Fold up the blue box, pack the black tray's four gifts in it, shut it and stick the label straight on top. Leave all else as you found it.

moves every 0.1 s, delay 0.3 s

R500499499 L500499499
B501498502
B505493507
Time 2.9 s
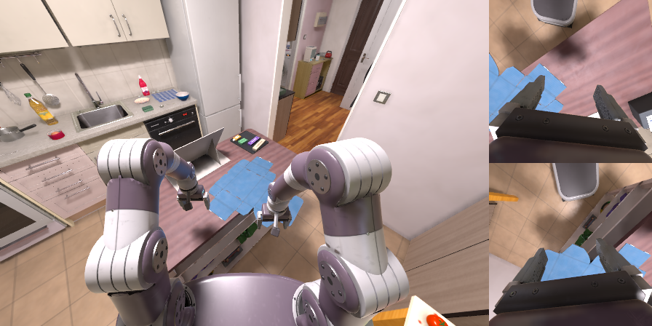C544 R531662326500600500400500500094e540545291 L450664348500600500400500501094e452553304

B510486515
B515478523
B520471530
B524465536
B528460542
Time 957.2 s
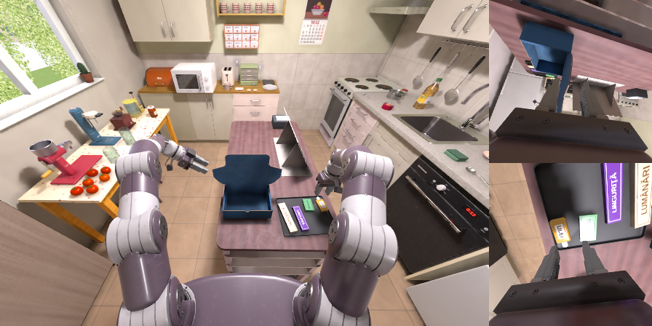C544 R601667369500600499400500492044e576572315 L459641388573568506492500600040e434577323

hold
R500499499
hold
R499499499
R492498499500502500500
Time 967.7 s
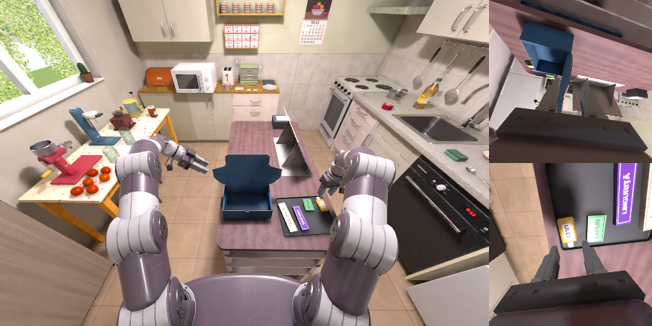C544 R604669369500600500401500489044e578574316 L459641388573568506492500600040e434577323

R471495499500507500500
R477497499500505501500
R487502499500503501500
R496506498
R500504499
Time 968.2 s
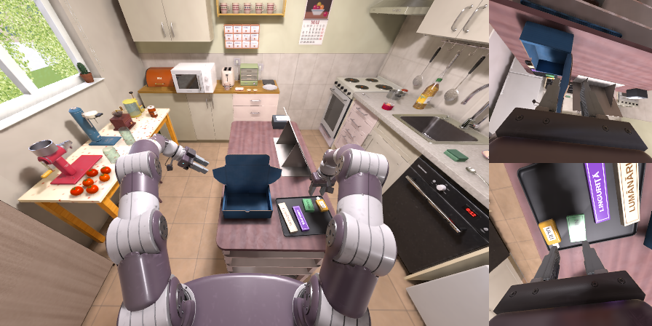C544 R591667369501600500400501500044e571570315 L459641388573568506492500600040e434577323

hold
R500499499
hold
R501499499
R508498499500498500500
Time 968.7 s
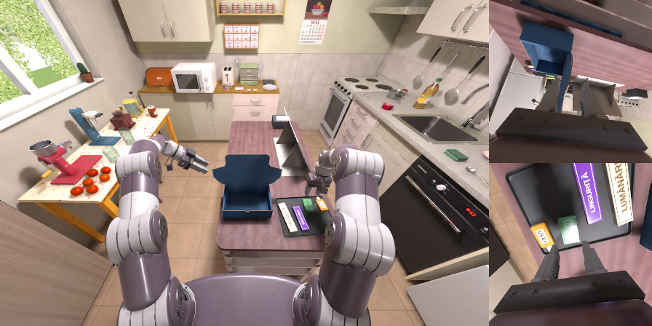C544 R588669369500600500400500503044e569570316 L459641388573568506492500600040e434577323

R517497499501496500500
R526496499501494499500
R531495499501493499500
R529496499501493499500
R523498499501494500500
R513501499
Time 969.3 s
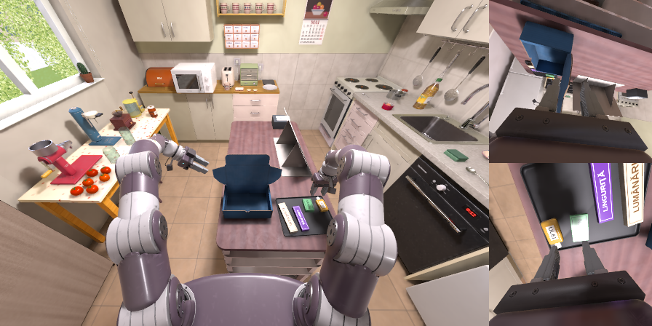C544 R596668369500600500400500496044e572571315 L459641388573568506492500600040e434577323

R504505499
R500504499500500499500
hold
hold
hold
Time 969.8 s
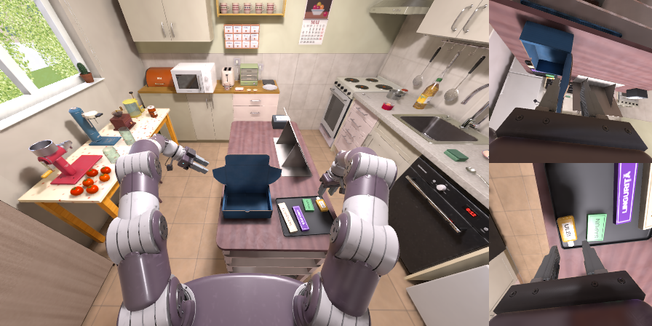C544 R604669369500600501401500489044e578573315 L459641388573568506492500600040e434577323

R492498499500502500500
R482497499500504500500
R473496499500506500500
R468495498499508501500
R470495498499507501500
